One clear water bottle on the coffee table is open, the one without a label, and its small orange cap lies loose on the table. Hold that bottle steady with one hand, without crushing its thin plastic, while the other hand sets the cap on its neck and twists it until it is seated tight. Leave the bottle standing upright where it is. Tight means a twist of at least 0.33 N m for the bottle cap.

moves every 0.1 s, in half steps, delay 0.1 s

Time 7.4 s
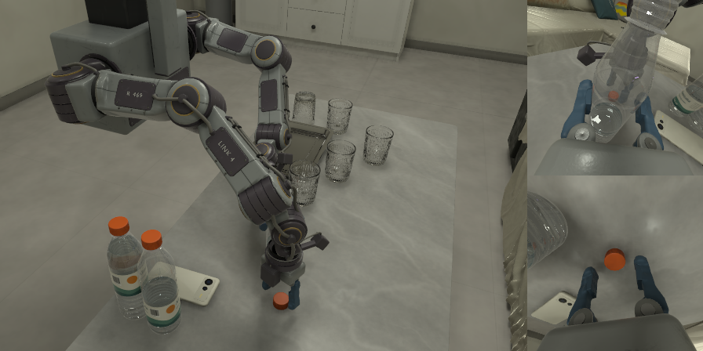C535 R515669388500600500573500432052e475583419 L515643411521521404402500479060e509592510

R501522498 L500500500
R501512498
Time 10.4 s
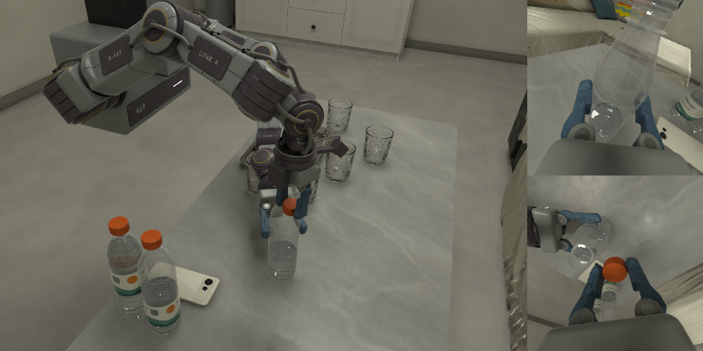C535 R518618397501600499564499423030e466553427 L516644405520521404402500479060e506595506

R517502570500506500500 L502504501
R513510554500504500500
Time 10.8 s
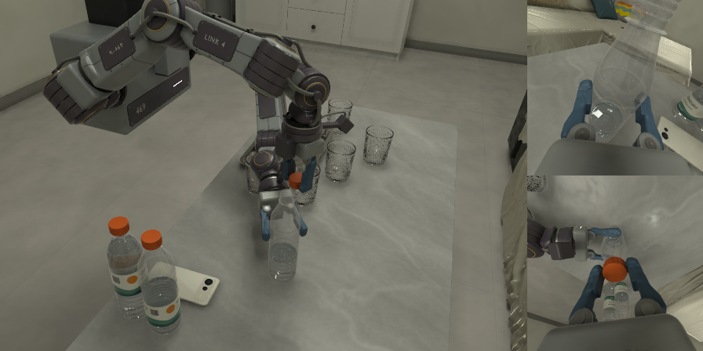C535 R521615409500600499561499421030e465550433 L517645405520521404402500479060e506596505

hold
hold
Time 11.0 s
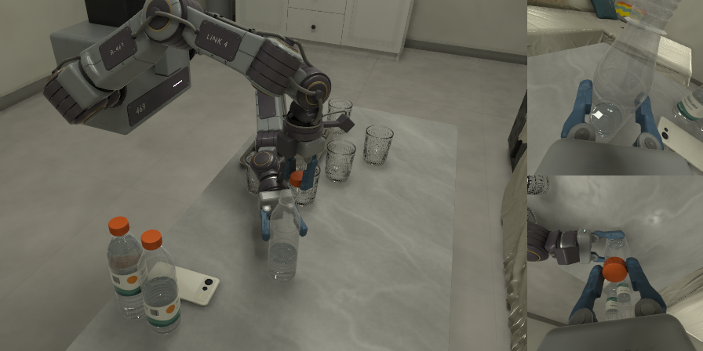C535 R521616411500600499561499420030e466550434 L517645405520521404402500479060e506596505

hold
hold
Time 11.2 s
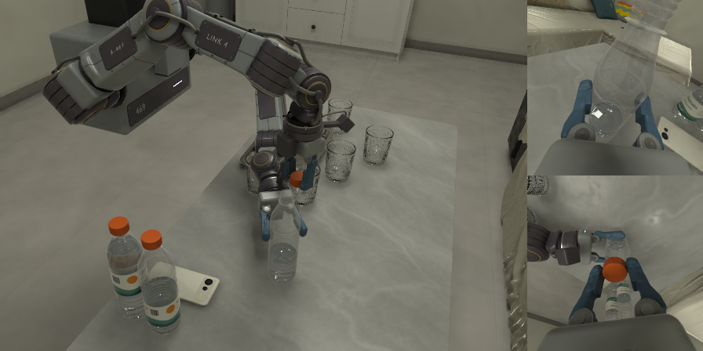C535 R521616411500600499561499420030e466550434 L517645405520521404402500479060e506596505

hold
R491502492
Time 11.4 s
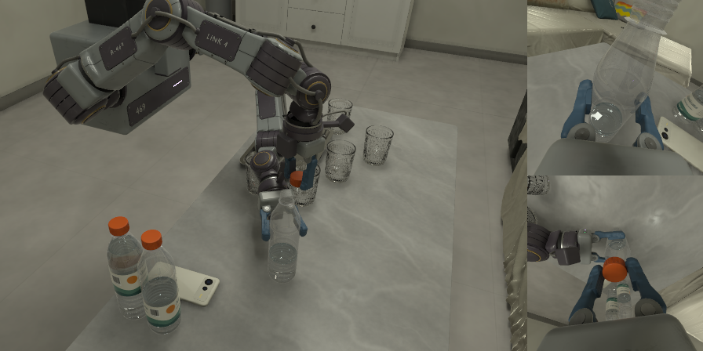C535 R521616411500600499561499420030e466550434 L517645405520521404402500479060e506596506

R479504484502500501500
R474506478e500498504
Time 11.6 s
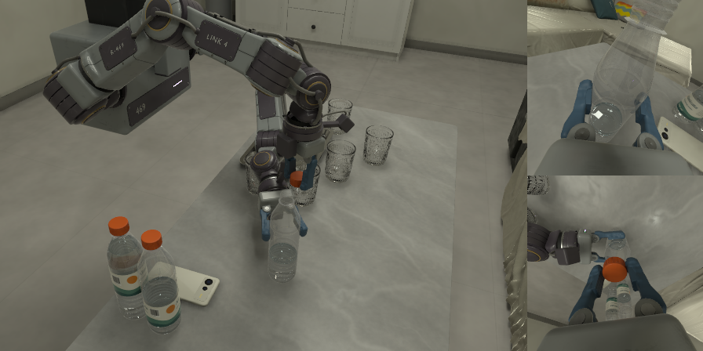C535 R521616411500600499561499420030e465550434 L517645405520521404402500479060e506596505

R472506477
R481508485
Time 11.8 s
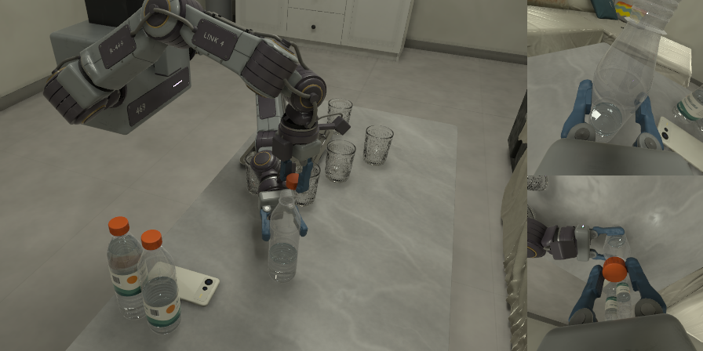C535 R519616409500600500561500420030e465550434 L517645405520521404402500479060e506595506

R489508491
hold
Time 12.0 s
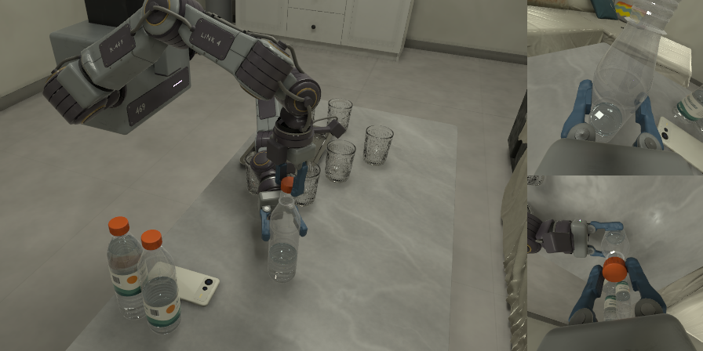C535 R517617407500600500561500420030e465550435 L517645405520521404402500479060e506595505

hold
hold
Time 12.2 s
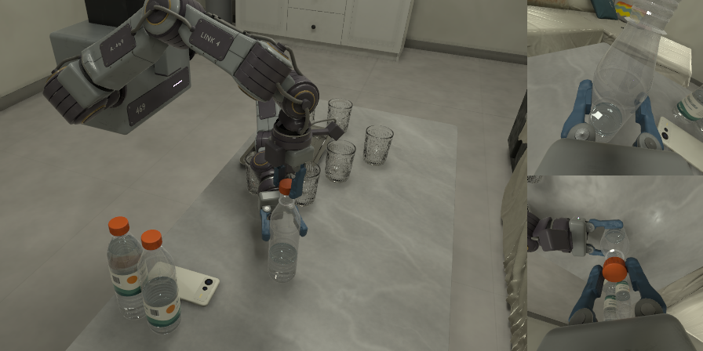C535 R516617407500600500561500420030e465550435 L517645405520521404402500479060e506596505

R500502500
R502504501
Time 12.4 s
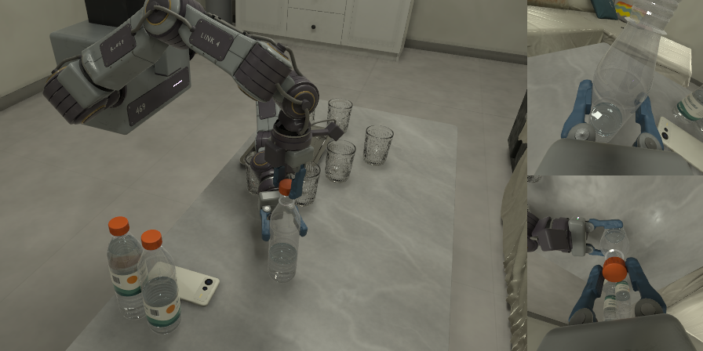C535 R516617407500600500561500420030e465550435 L517645405520521404402500479060e506596505

R502508501
R500510500
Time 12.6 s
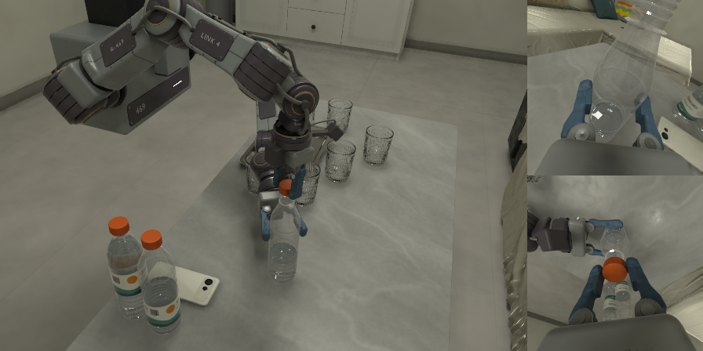C535 R516618407500600500561500420030e465550435 L517645405520521404402500479060e506596505

R500510500
R500512500
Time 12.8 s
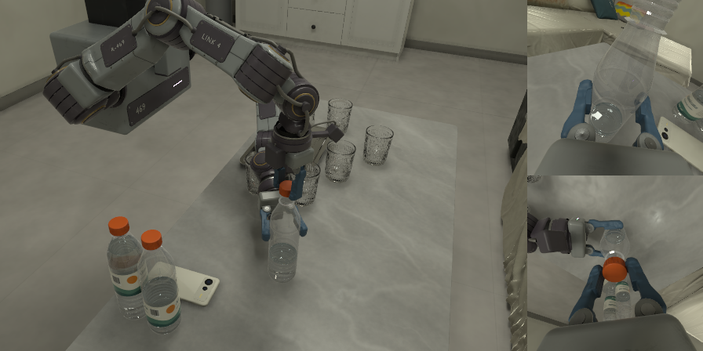C535 R516619407500600500561500420030e466550436 L517645405520521404402500479060e506596505

R500512500
R500510500
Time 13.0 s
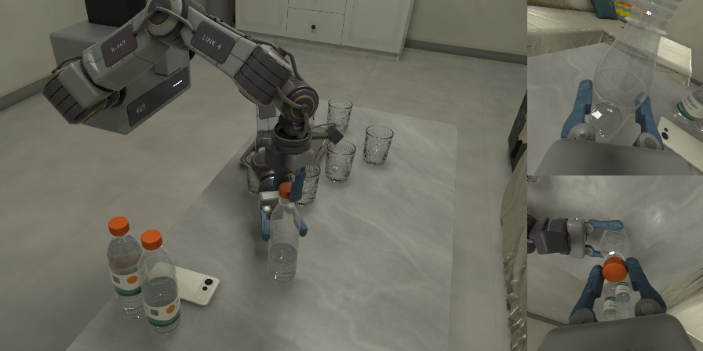C535 R516619407500600500561500420030e466551436 L517645405520521404402500479060e506595505

R500508500
hold
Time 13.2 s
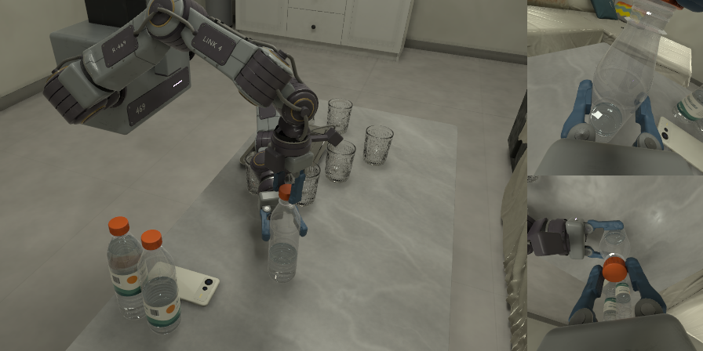C535 R516621407500600500561500420030e466551436 L517645405520521404402500479060e506595505

hold
hold
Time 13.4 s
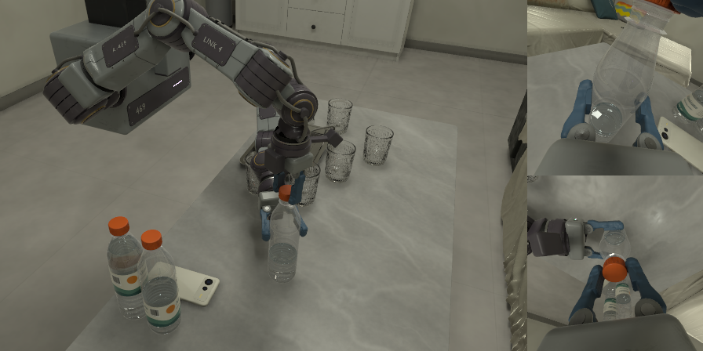C535 R516621407500600500561500420030e466551436 L517645405520521404402500479060e506596506

R500502500500528500500
R500502500500558500500
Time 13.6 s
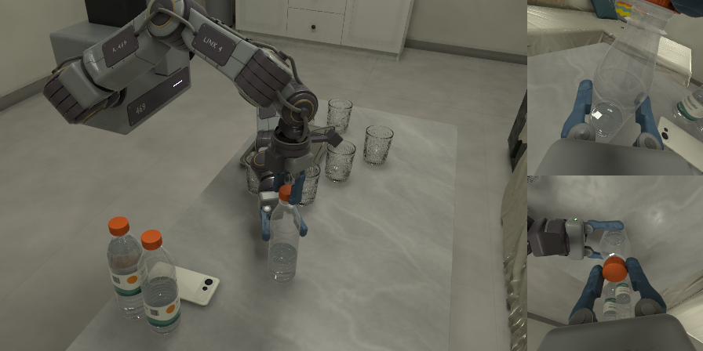C535 R516621407500600500561500420030e466551436 L517645405520521404402500479060e506596506

R500502500499590502500
R500502500499610502500
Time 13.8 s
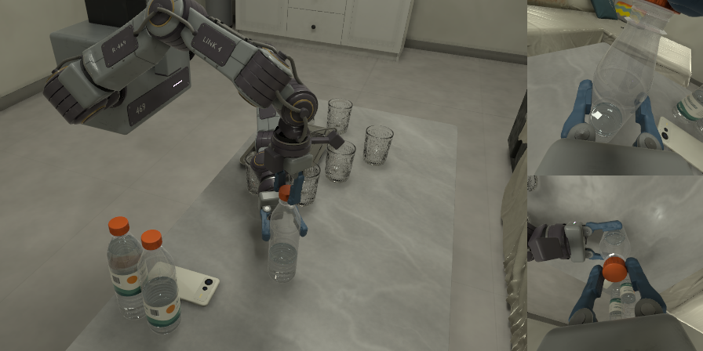C535 R516621407500600500549500413030e466551436 L517645405520521404402500479060e506596506

R500504500500624500500
R500504500498628499500
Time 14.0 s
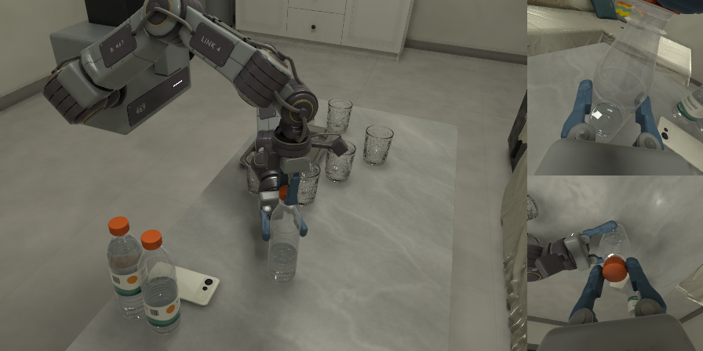C535 R516621407499600500521500402030e465549435 L517645405520521404402500479060e506596506

R498504499498630499500
R498504499499630502500
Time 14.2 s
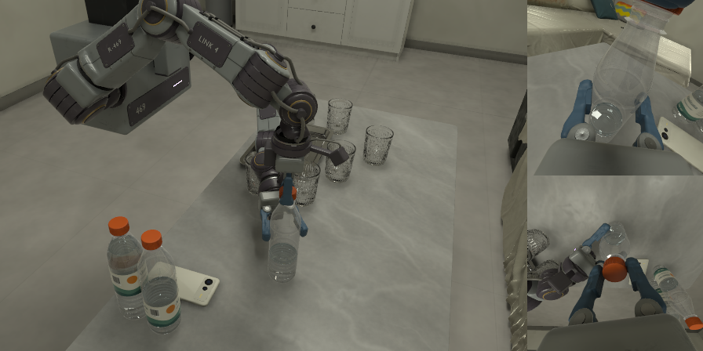C535 R516621407500600501483500401030e464548434 L517645405520521404402500479060e506596506

R498502499499630502500
R498502499499630502500
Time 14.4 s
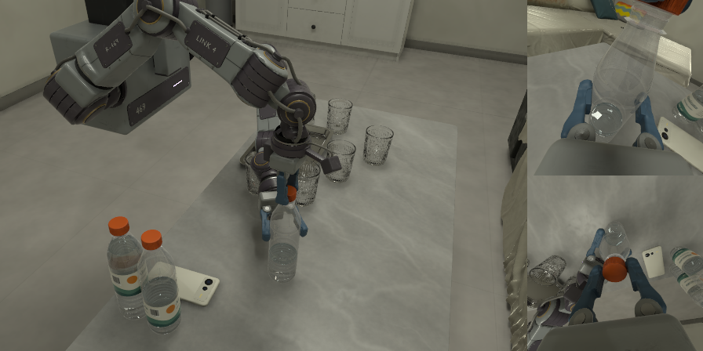C535 R516621407500600501447500415030e462546433 L517645405520521404402500479060e506596505

R498504499497630501500
R498504499497630501500
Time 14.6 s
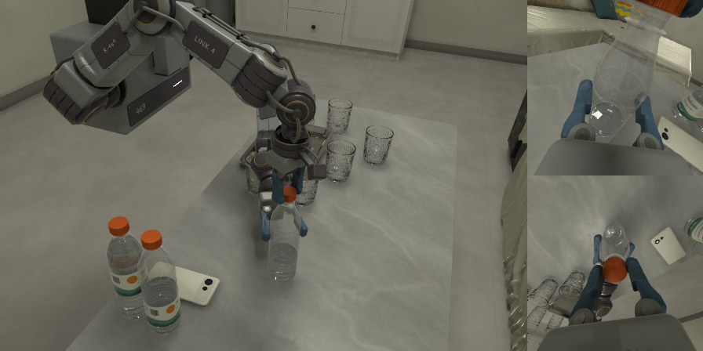C535 R516621407500600501419500441030e461545432 L517645405520521404402500479060e506596505

R498502499499630502500
R498502499499630502500 L499500502
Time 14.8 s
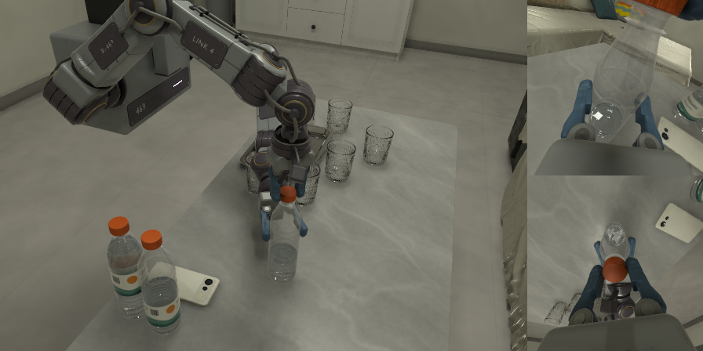C535 R516621407500600500403500476030e460544431 L517645405520521404402500479060e505596505

R497502501499630502500
R497502501499630502500e494498487
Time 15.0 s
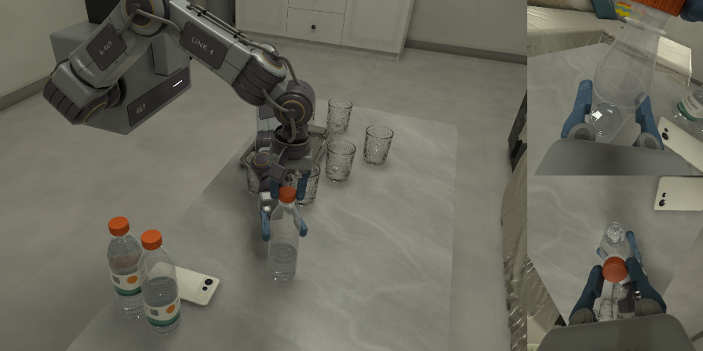C535 R516621407500600500401500514030e459544429 L517645405520521404402501479060e505596505

R497502501499630502500
R498502499500626500500
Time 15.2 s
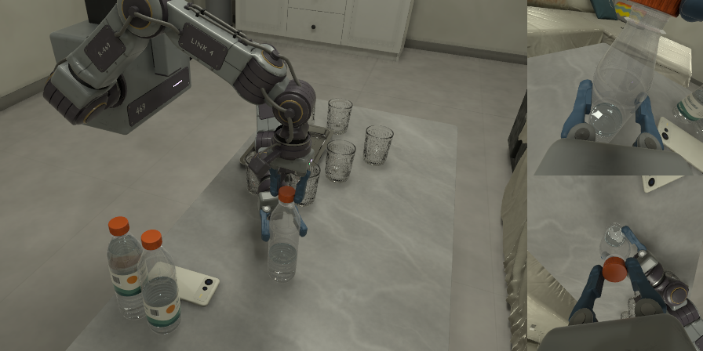C535 R516621407500600500414500550030e458543427 L517645405520521404402501479060e505596505

R498502499500606500500
R498502499500580500512
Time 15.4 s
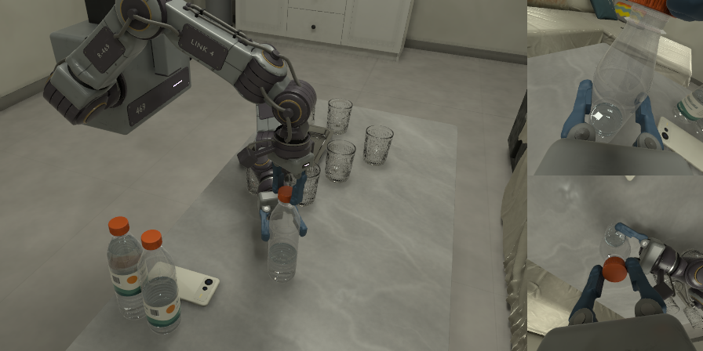C535 R516621407500600500439500579030e458543426 L516645405520521404402501479060e505596505

R500502500499548502500
hold
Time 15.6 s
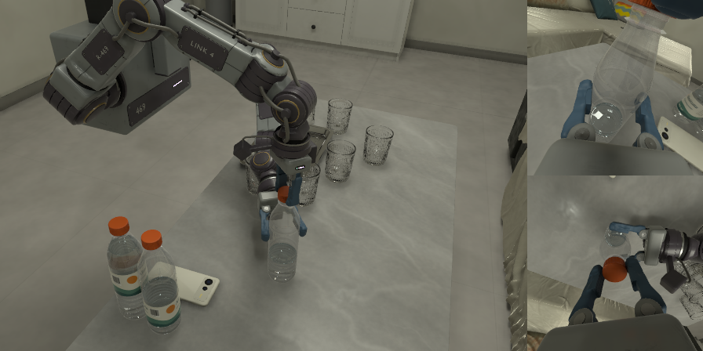C535 R516621407500600500457500590030e457543425 L516645405520521404402501479060e505595505

hold
R500500500500494500500
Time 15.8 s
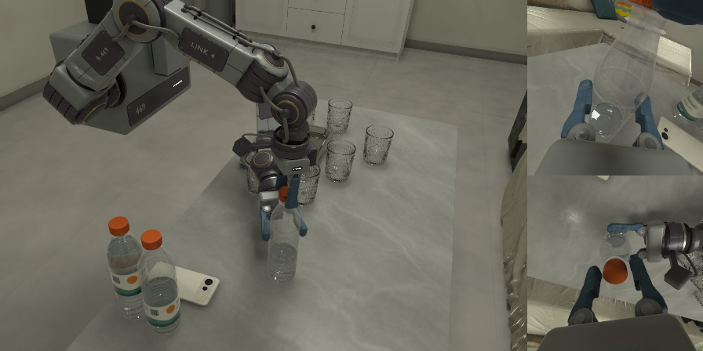C535 R516622407499600500471500596042e457544424 L517645405520521404402500479060e506596505

R500500500501458498500
R500500500501418498500
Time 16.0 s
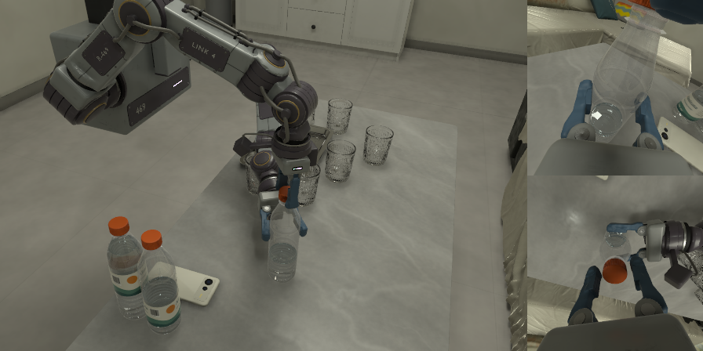C535 R516622407499600500471500596042e458544424 L517645405520521404402500479060e506596505

R500500500501388498500
R500500500500376500500
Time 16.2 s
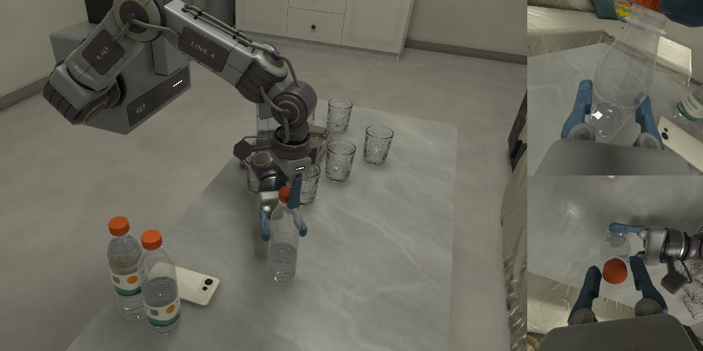C535 R516622407500600500452499588042e458544425 L517645405520521404402500479060e506596505

R500500500500372500500
R500500500500372500500
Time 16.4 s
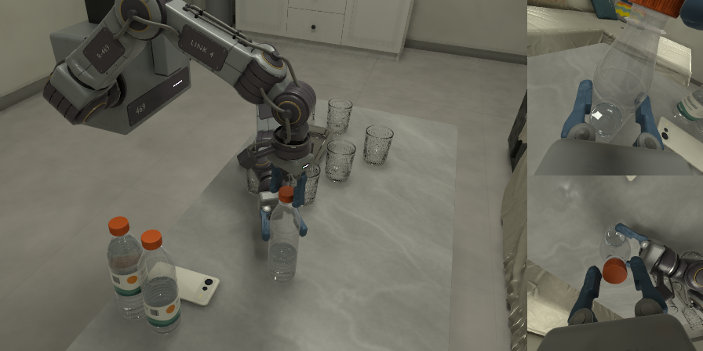C535 R516622407500600500424500565042e458543426 L517645405520521404402500479060e506596505

R500500500500372500500e514506523
R500500500500374500500
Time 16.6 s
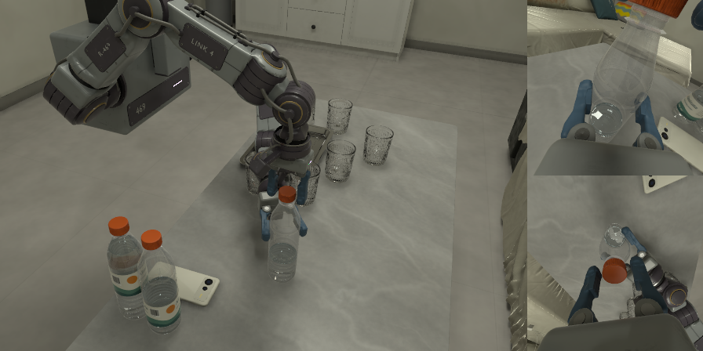C535 R516622407500600500409500541042e459544428 L517645405520521404402500479060e506596505

R500500500500374500500
R498500499502374501500
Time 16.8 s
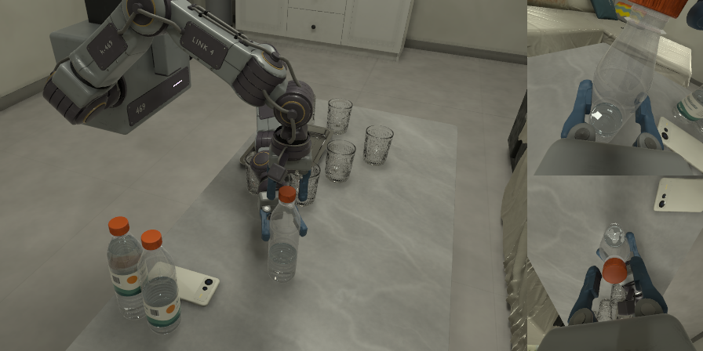C535 R516622407500600500400500494042e460544430 L517645405520521404402500479060e506596505

R498500499502372501500
R500500500502372501500
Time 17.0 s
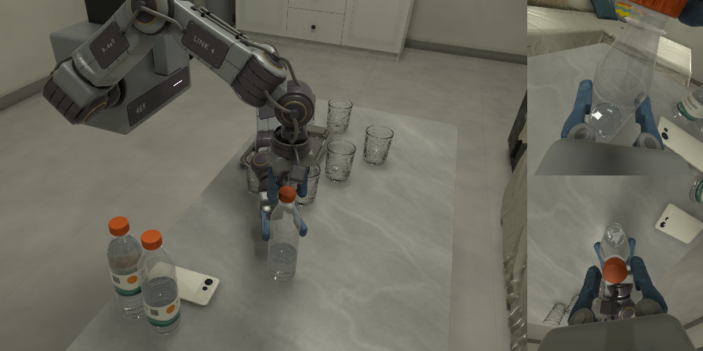C535 R516622407500600500409500458042e461545432 L517645405520521404402500479060e506596505

R500500500501372498500
R500500500500374500500
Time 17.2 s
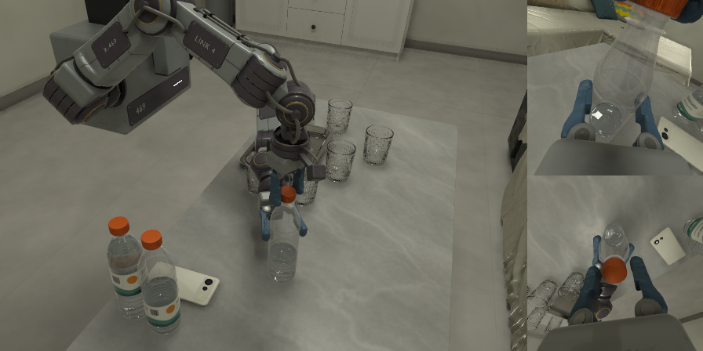C535 R516622407500600500432500427042e462546433 L517645405520521404402500479060e506595505

R500500500500374500500
R500500500500374500500
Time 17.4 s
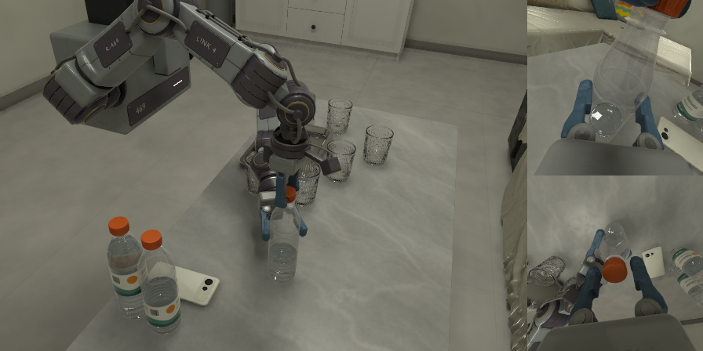C535 R516622407500600500464500407042e463547434 L517645405520521404402500479060e506596505

R500500500500372500500e520524510
R500502500502372501500
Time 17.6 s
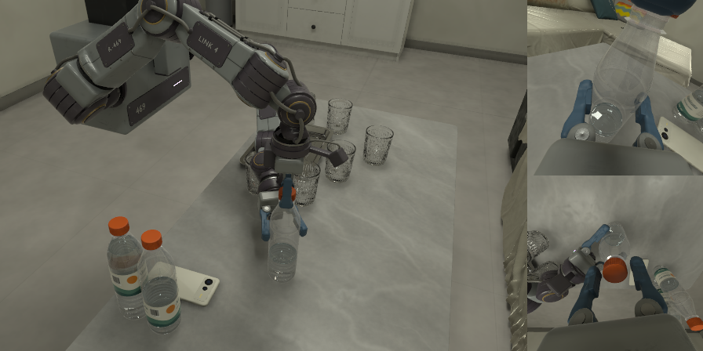C535 R516621407500600500501500400042e464548435 L517645405520521404402500479060e506596505

R500500500500372500500
R500500500500374500500
